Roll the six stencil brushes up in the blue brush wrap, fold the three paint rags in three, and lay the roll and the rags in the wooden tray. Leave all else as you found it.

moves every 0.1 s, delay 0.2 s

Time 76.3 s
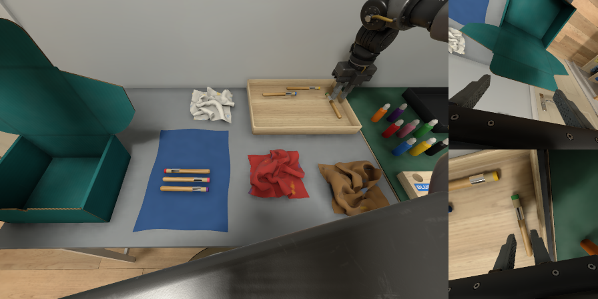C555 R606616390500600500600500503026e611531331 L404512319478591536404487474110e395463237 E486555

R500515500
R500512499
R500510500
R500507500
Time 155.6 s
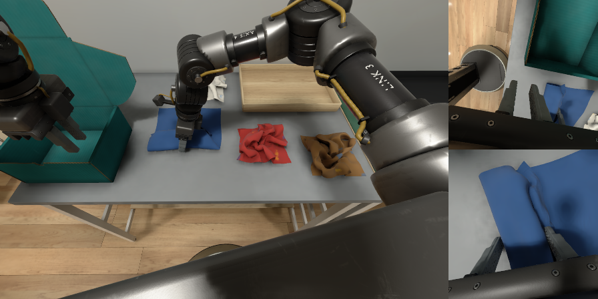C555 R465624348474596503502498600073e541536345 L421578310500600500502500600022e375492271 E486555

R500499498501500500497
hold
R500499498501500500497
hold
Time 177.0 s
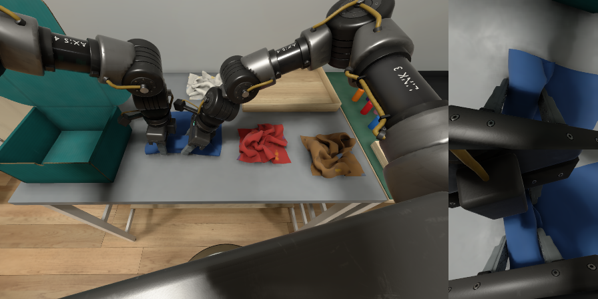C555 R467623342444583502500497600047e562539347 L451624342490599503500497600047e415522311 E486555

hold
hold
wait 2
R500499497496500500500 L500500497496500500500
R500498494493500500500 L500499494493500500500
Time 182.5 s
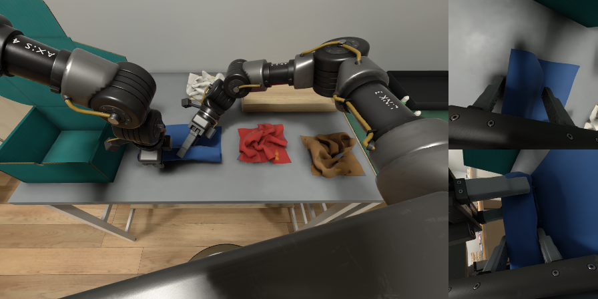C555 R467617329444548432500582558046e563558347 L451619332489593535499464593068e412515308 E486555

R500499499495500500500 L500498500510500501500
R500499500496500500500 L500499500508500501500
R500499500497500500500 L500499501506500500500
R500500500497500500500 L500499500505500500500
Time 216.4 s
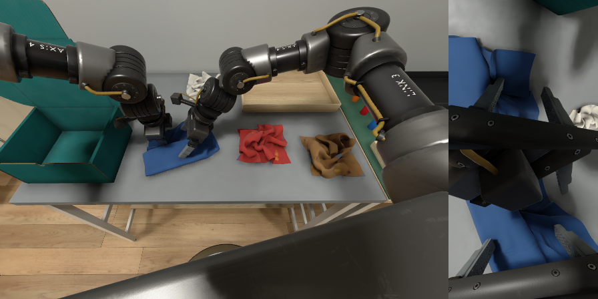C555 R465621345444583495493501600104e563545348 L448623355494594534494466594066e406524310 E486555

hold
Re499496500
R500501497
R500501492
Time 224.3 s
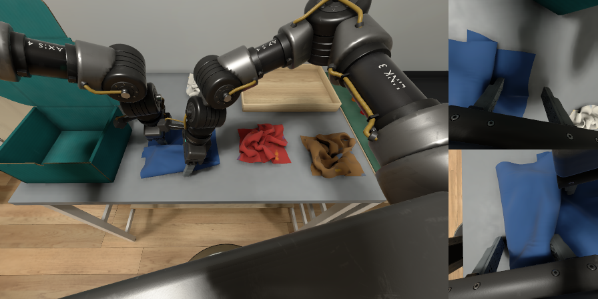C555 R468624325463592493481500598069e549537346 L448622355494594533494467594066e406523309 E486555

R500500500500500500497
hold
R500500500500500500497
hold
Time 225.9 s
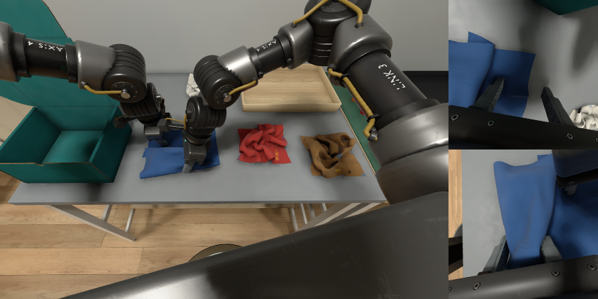C555 R468624325462592493481500598046e549537346 L448622355494594533494467594066e406523309 E486555

hold
hold
R500500500500500500497
hold
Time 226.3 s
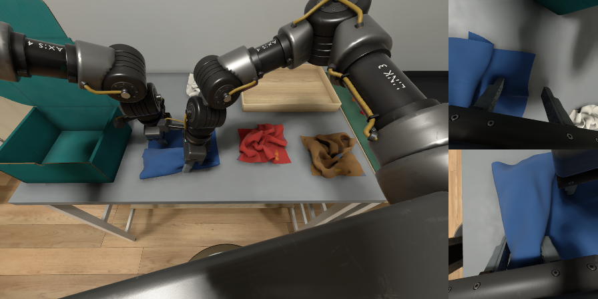C555 R468624325462592493481500598043e549537346 L448622355494594533494467594066e406523309 E486555

R500500500500500500497
hold
R500500500500500500497
hold
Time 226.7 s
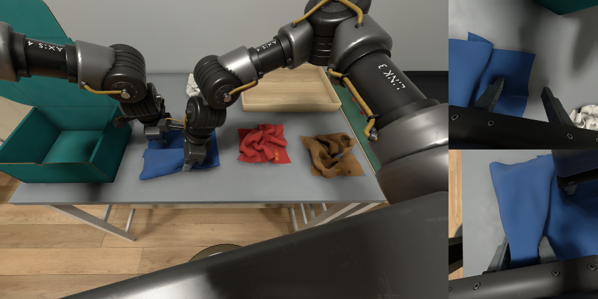C555 R468624325462592493481500598038e549537346 L448622355494594533494467594066e406523309 E486555

R500500500500500500497
hold
R500500500500500500497
hold
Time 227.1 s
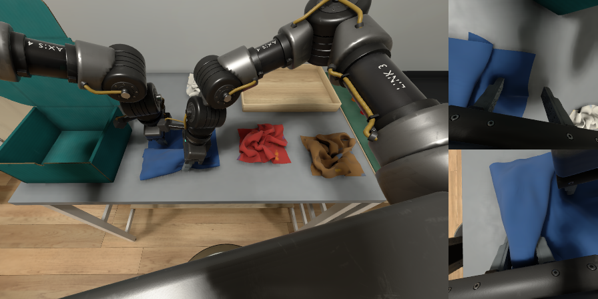C555 R468624325462592493481500598032e549537346 L448622355494594533494467594066e406523309 E486555

hold
hold
hold
hold
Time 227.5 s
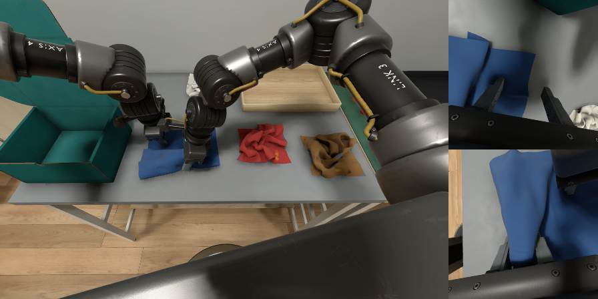C555 R468624326462592493481500598031e549537346 L448622355494594533494467594066e406523309 E486555

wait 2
R501500496 L500495503
R502500493500501500500 L502490506500500499500
R502499491500502499500 L510488508498500497500
R501499492 L518492508496500496500
R501500494 L522497508495501495500
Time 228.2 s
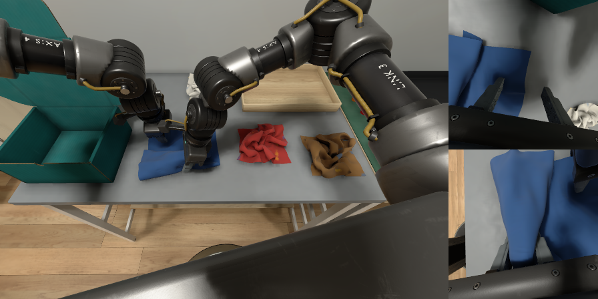C555 R469624323463593494483500599031e549537346 L450619357496595532493467594066e406522309 E486555

R501500496500501500500 L523501507495501494500
R501500497 L522503506495500494500
R500500496 L520503505496500494500
R500500497 L517504504496500495500
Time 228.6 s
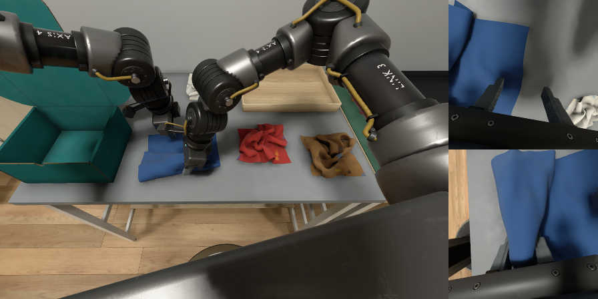C555 R469624321463593494484500599031e548537346 L458619359503597526492475596066e410524311 E486555

R500500498 L513506504497500497500
R500500499 L508508502
L504510501499500499500
L501508500
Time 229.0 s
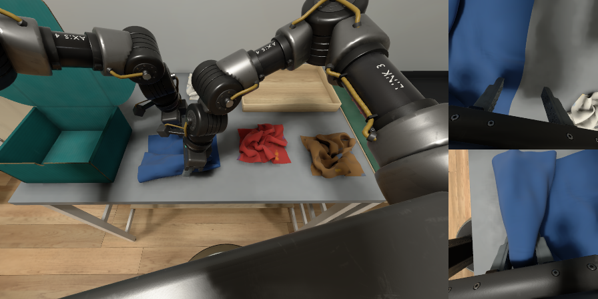C555 R469624321463593494484500599031e548537346 L464621361508597521491480597066e414527312 E486555

R500500499 L500506500
Le501499500
hold
L500502500
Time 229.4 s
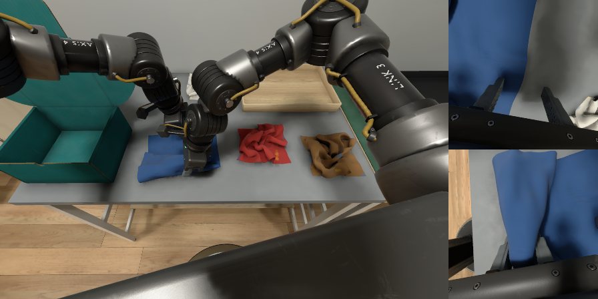C555 R469624320463593494484500599031e548537346 L464623361508597521490480598066e414529313 E486555

hold
hold
R500500500500501500496
R500500500500501500509
R500500498
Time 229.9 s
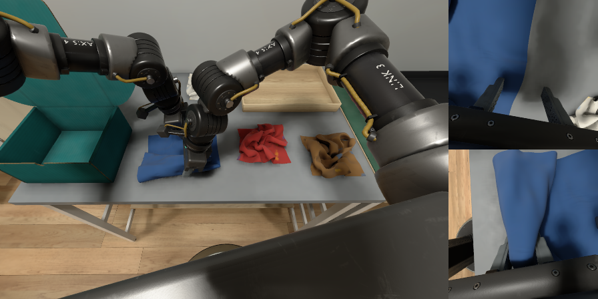C555 R469624320463593494485500599031e548537346 L464624361508598520490480598066e414529313 E486555

R501500496
R501500495
R501500494
R501500494
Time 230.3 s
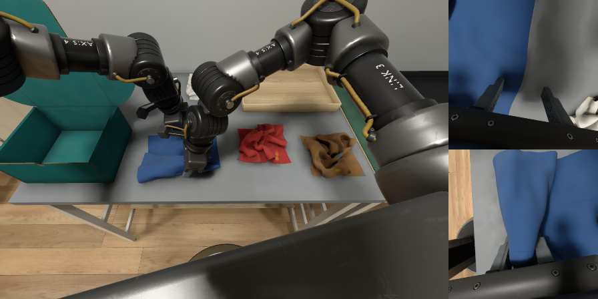C555 R470624319463593495485500599031e548537346 L464624361508598520490480598066e414529313 E486555

R501500494
R501499494500501500500
R500499494
R500500494
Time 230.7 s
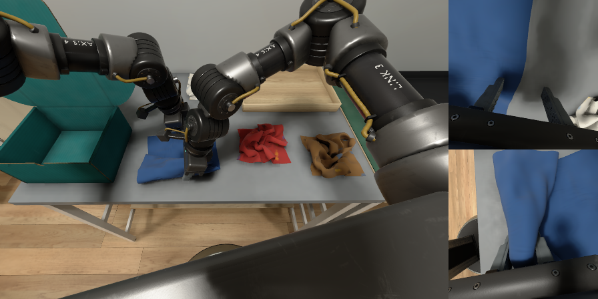C555 R470624317463593495486499599031e547537346 L464624361508598520490481598066e414529313 E486555

R500500495
R501500496499500500500
hold
hold
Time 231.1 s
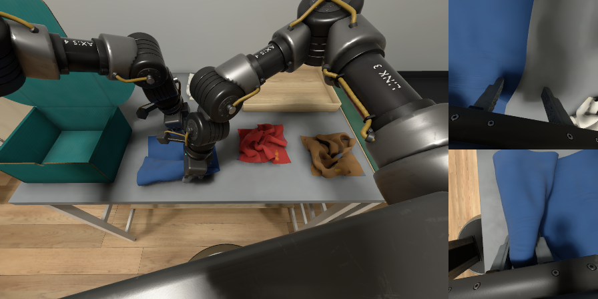C555 R470624315463593496486499599031e546537346 L464624361508598520490481598067e414529313 E486555

hold
hold
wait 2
R500500498500500500510
R500500497500500500506
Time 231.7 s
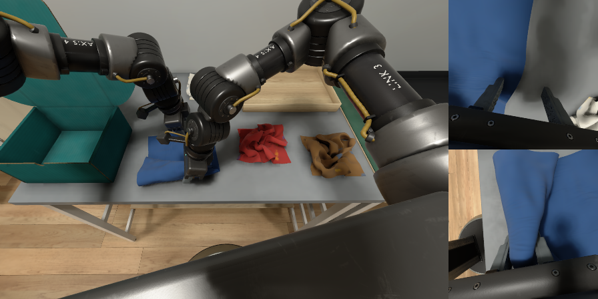C555 R470624315463593495486500599031e546537346 L464624361508598520490481598067e414529313 E486555

hold
hold
hold
hold
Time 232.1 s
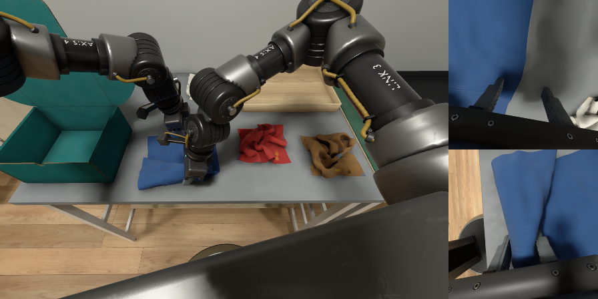C555 R470624314463593495486499599037e546537346 L464624361508598520490481598066e414529313 E486555

hold
hold
hold
R500500498
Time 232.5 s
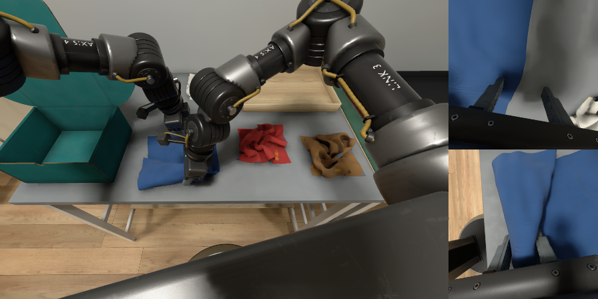C555 R470624314463593495486500599037e546537346 L464624361508598520490481598066e414529313 E486555

R500500496
R501500494
R501500494
R501500495
R500500495
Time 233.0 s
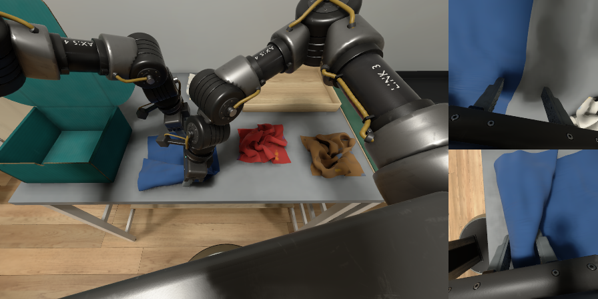C555 R470624313463593495486500599037e545537346 L464624361508598520490481598067e414529313 E486555

R501500495
R501500495
R501500496
R500500498
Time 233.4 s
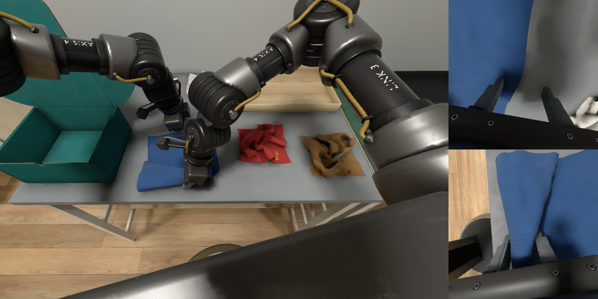C555 R471624311463593495487499599037e544537345 L464624361508598520490481598067e414529313 E486555

hold
hold
hold
L500496500
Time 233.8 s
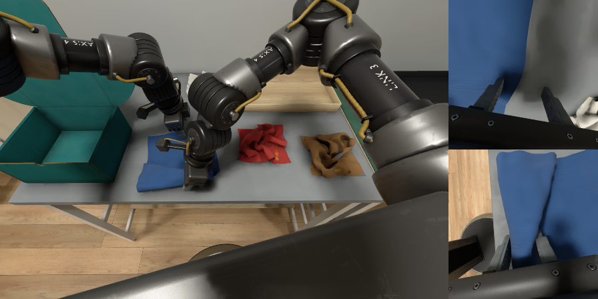C555 R471624310463593495486499599037e544537345 L464624361508598520490481598067e414529313 E486555

L500490498
L499482496
R500500500500500499500 L497477492501500500500
R500501500500500497500 L491476486502500501500
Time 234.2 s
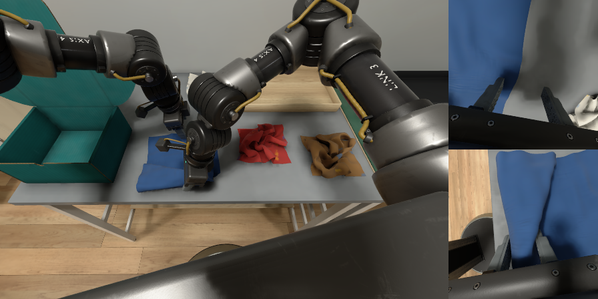C555 R471624310463593495486500599037e544537345 L464620360508597521490480598066e413526312 E486555

R500501500501500495500e487491496 L485479479503499502500
R500501500501500493500 L479484475504499502500
R500501499501500493500 L476487474504499502500e476481485
R499502500501500493500 L476489475504500503500e478482485
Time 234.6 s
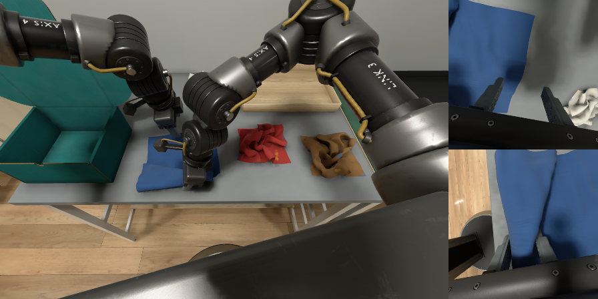C555 R471624310469595496486500599037e539534344 L459612353506597525490476597066e406519308 E486555

R500502500501500493500 L479491477503500503500
R500502500501500494500 L483493481502500502500
R500501500501500496500 L487494486502499501500
L492497492
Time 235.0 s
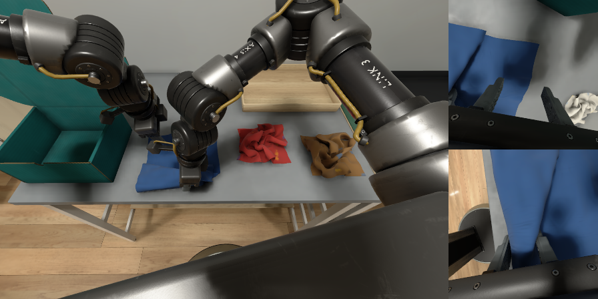C555 R471625310477597497486500599037e533531342 L450608344503595530490471595066e398513303 E486555

R500501500500500499500 L497499497500500501500
L500500500
hold
R500500500
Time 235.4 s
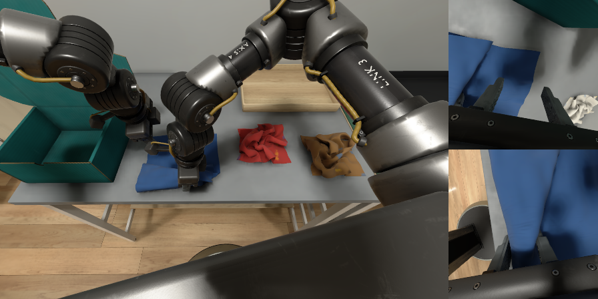C555 R471625310479598497486500599037e532531341 L448607342502595531490470595066e396512301 E486555

R500500500500500500497 L500500496501500500509
R500500500500500500508 L499499489502499501500
R500500500500500500508 L498498480503499502500
L497498473505499502500
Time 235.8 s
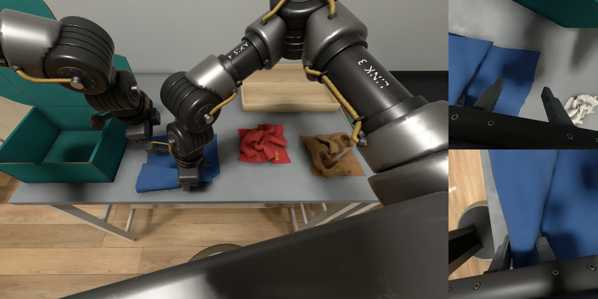C555 R471625310479598497486500599036e532531341 L448607340502595532490469594076e396512301 E486555

R500501500500500500508 L496498470505499502500
R500501500 L496498470505499502500
R500501500500500500508 L497498473504499503500
L498499477504499503500
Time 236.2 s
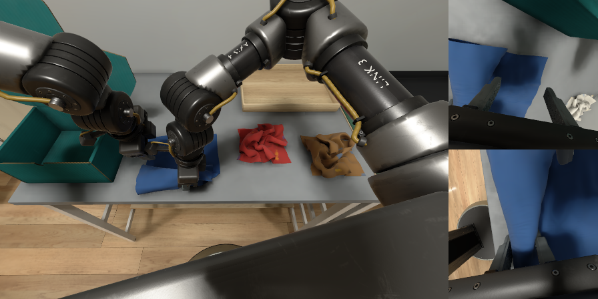C555 R471625310479598497487500599034e532531341 L447606329499592538490462592075e397509300 E486555

L498499481503499502500e516488501
L498499485502499501500e513491501
L499499490
hold
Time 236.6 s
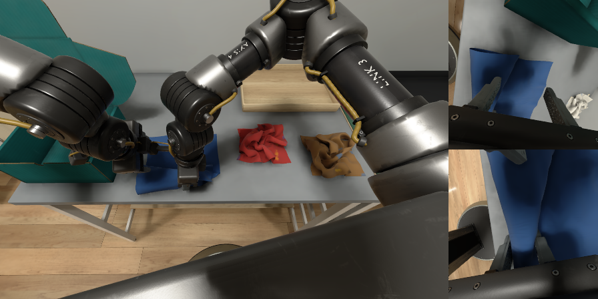C555 R471625310479598497487500599033e532531341 L445605321495590543490457590075e402505300 E486555

hold
hold
hold
R500501502 B498500500
R499501505 B495500500
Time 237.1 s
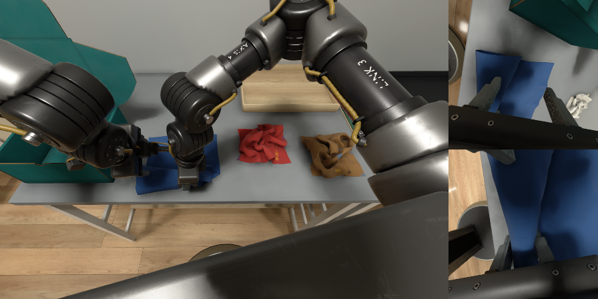C555 R471625310479598497487500599033e532531341 L445606319495590543490457590075e403505301 E486555

R498501508500500500508 B492500500
R498500510 B489500500
R497501513 B487500500
R497501514 B486500500
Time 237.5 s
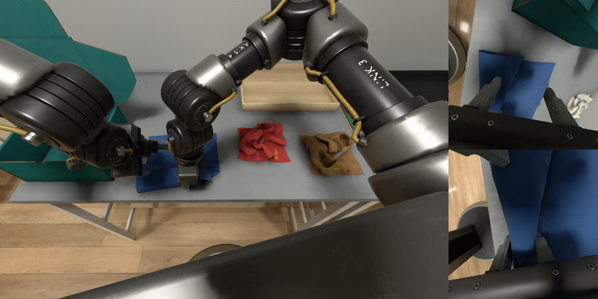C555 R470625312479598497486500599033e533531341 L445606319495590543490457590075e403505300 E486555

R497501514 B486500500
R497501514 B487500500
R497501513 B488500500
R497501511 B490500500
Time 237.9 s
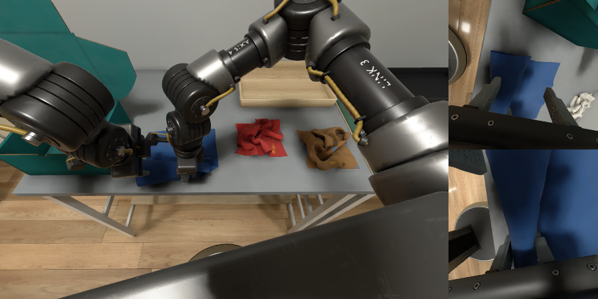C555 R469625318479598497486500599032e535532342 L445606320495590543490457590075e403505300 E486555

R498501508 B492500500
R499501504500500500508
hold
hold
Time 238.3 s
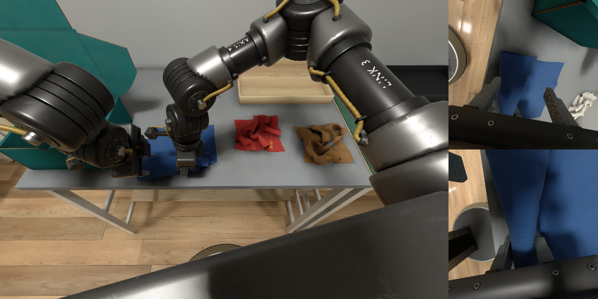C555 R468625322479598497486500599032e535532343 L445606320495590543490457590075e403505301 E486555

hold
hold
hold
hold
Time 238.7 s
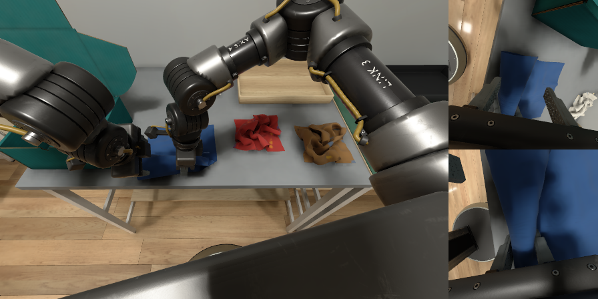C555 R468625322479598497486500599032e535532343 L445606320495590543490457590075e403505301 E486555

hold
R500500500
hold
hold
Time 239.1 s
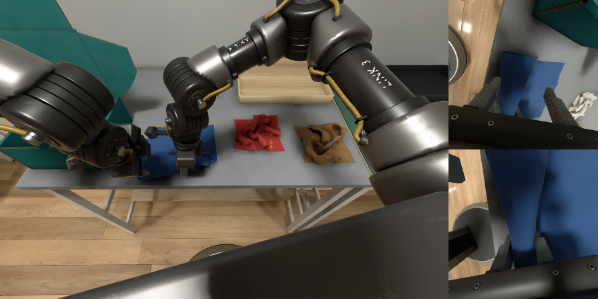C555 R468625322479598497486500599032e535532343 L445606320495590543490457590075e403505301 E486555

hold
hold
hold
hold
hold
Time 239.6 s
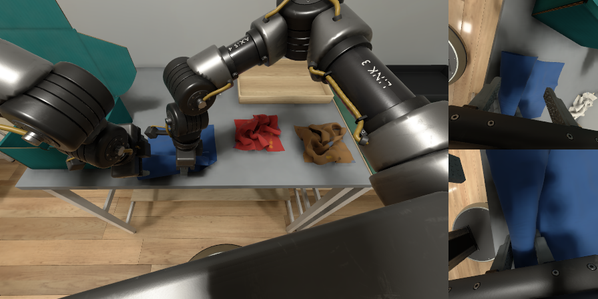C555 R468625322479598497486500599032e535532343 L445606320495590543490457590075e403505301 E486555

hold
hold
hold
hold
hold
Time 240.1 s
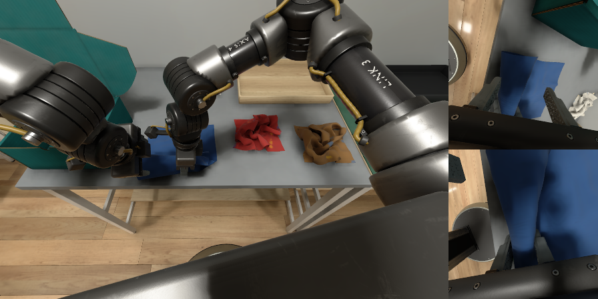C555 R468625322479598497486500599032e535532343 L445606320495590543490457590075e403505301 E486555

hold
hold
hold
hold
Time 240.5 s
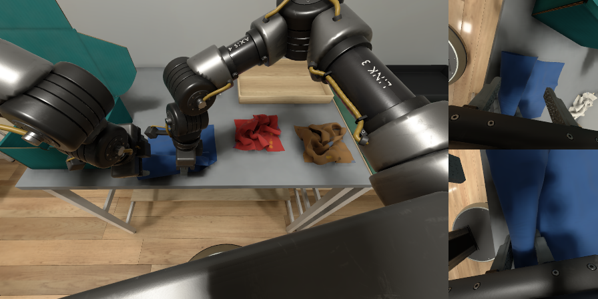C555 R468625322479598497486500599032e535532343 L445606320495590543490457590075e403505301 E486555

hold
hold
hold
hold
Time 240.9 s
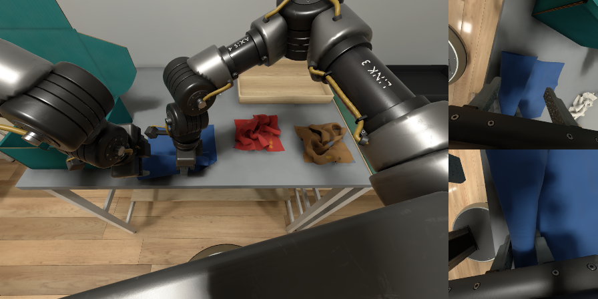C555 R468625322479598497486500599032e535532343 L445606320495590543490457590075e403505301 E486555

hold
hold
hold
hold
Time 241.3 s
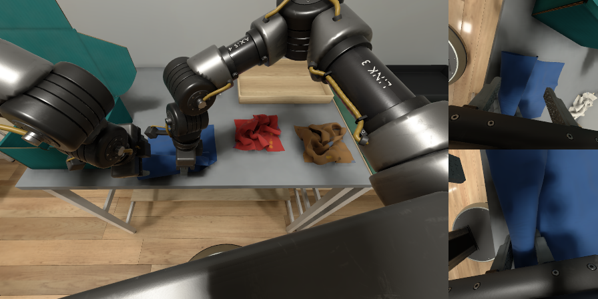C555 R468625322479598497486500599032e535532343 L445606320495590543490457590075e403505301 E486555

hold
hold
hold
hold
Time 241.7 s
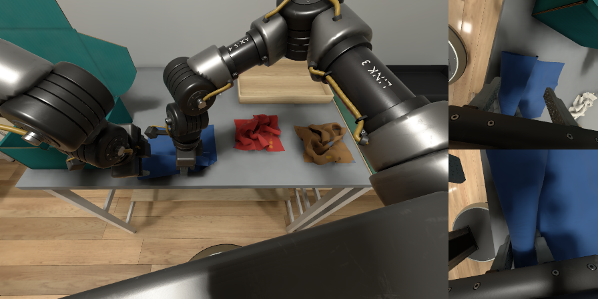C555 R468625322479598497486500599032e535532343 L445606320495590543490457590075e403505301 E486555

hold
hold
hold
R500500500498500500500
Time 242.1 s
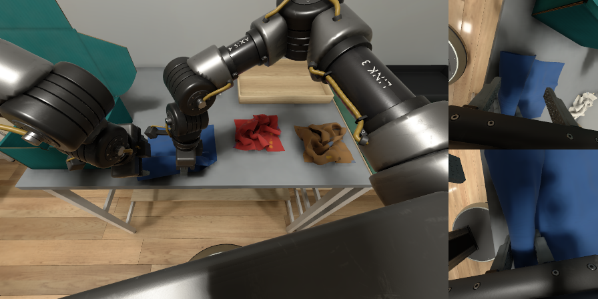C555 R468625322479598497486500599032e535532343 L445606320495590543490457590075e403505301 E486555

R500500500497500500500
R500499500495500499500
R500498500493500499500
R500498500490500498500
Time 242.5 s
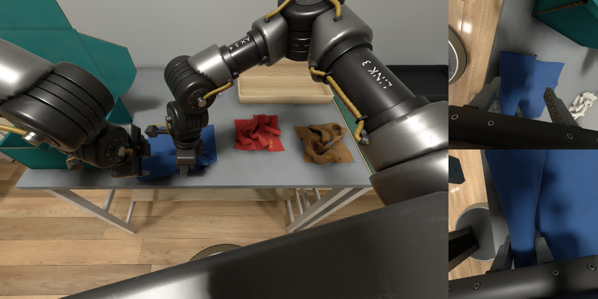C555 R468625322480598493486504599032e536533343 L445606320495590543490457590075e403505301 E486555

R500497500489500498500
R500497500488500498500
R500496500488500498500 L501500500
R500496499487500499500
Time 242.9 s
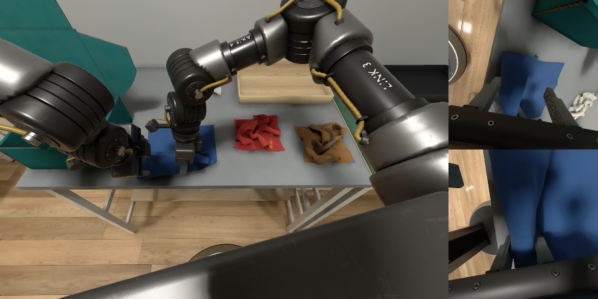C555 R468624322482596479487519597032e538535344 L445606319495590543490457590075e403505301 E486555

R500496499487500499500 L502499500500500501500
R500497500487501499500 L502499500
R500496501487501498500 L503499500501499501500
R500496500487500498500 L503499499501499501500
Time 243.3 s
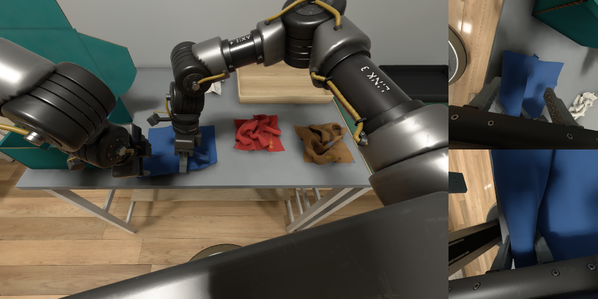C555 R468622322484591462487536592032e538538344 L446605320494590543490457590075e405504301 E486555

R500496500487500498500 L503499499
R500497500487500498500 L504499500500500501500
R500497500487500498500 L504499500500499502500
R500497500487500499500 L505499500
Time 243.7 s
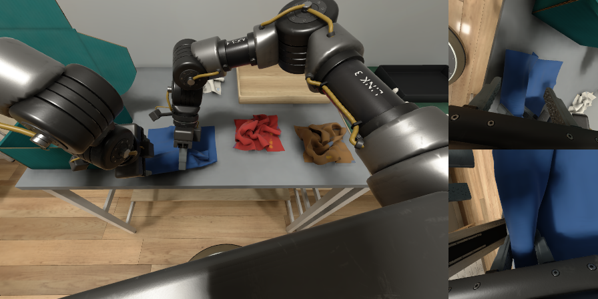C555 R468621322486583446489553584032e536541344 L447605319493590543490456589075e408503302 E486555

R501497500488500499500 L505499500501499502500
R500497500488500498500 L506499500501499502500
R500497500487500498500 L506499500501499502500
R500496500487501498500 L506498500501499502500
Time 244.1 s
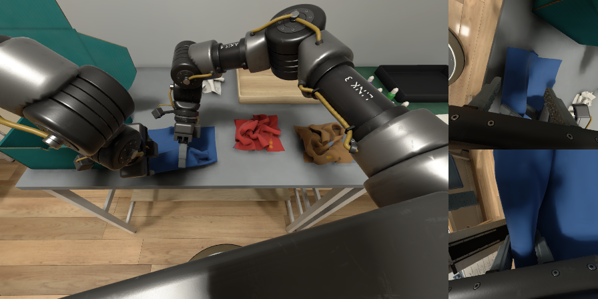C555 R468620322488573433490567574032e532543343 L449605319490589544490455589075e414502303 E486555

R500497501488501498500 L506498500501499502500
R500497501489500499500 L506499499500499502500
R500497501489500499500 L505499499500499502500
R500498500490500499500 L504499500
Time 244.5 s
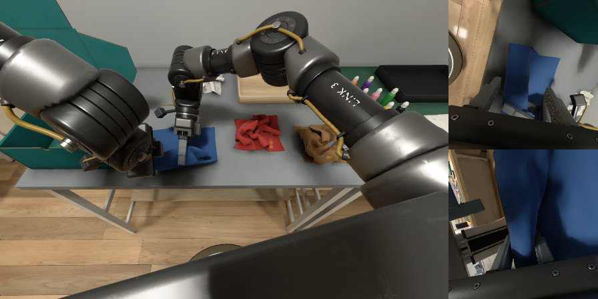C555 R468619323489560421492579561032e525546341 L452604319487588545490454588075e420501303 E486555

R500498500491500499500 L503499500501499501500
R500498500493500499500 L503499500e510495498
R500498500494500499500 L503499500e512492496
R500499500496500499500 L502499500500500501500e511491496
